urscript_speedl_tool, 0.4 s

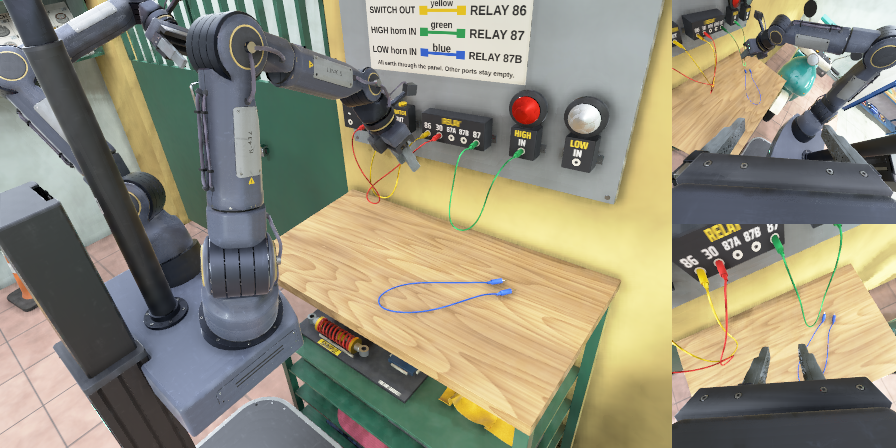R 105 466 945, 42 88 21, 45 0 -90, 40. L -332 217 1033, 61 58 -54, -35 -42 -84, 110. Base. Camera 783, -7 54 84, 99 13 0

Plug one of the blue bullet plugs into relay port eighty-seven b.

speedl(in_tool([-0.013, 0.228, 0.080, -0.13, 0.02, 0.24]), a=5) # right
rq_move(162) # right
speedl(in_tool([0.000, 0.000, 0.000, 0.00, 0.00, 0.00]), a=5) # left
rq_move(0) # left
set_base([0.000, 0.000, 0.000])
